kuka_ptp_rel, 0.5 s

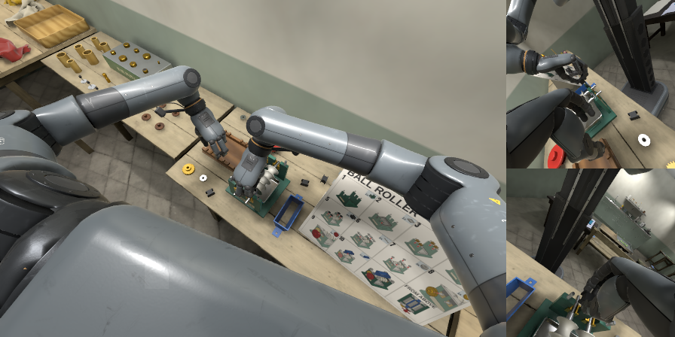R joints 65 14 -77 87 103 -79 -85, 353 127 966, 0 0 -100, -96 27 0, 13, tips 16 31 123, 25 60 125, 6 61 124, -14 42 56. L joints 20 70 -33 102 106 -79 -89, 440 303 970, 0 1 -100, 36 93 1, 49, tips 17 -14 123, 26 -79 125, 6 -79 124, -13 -40 67. Torso joints 810. Base. Head 22 60. Camera 112 25 1548, 46 18 -87, 37 -93 0

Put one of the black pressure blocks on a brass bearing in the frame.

R: PTP_REL {A1 -0.64, A2 -1.94, A3 -0.74, A4 -3.30, A5 -0.33, A6 -0.54, A7 -2.69}
R: GRIP(0.0)
L: GRIP(49.0)
